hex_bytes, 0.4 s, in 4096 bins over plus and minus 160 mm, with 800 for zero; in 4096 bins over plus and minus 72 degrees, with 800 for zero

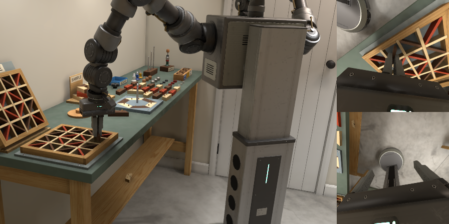R 371 203 1762, 0 100 0, 96 0 29, 110. L -227 446 1128, -4 100 7, -88 0 -48, 6. Base. Camera 505, 1 30 95, 100 -5 0

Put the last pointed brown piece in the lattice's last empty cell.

800800800800800800000828804849800800800FFF800800800
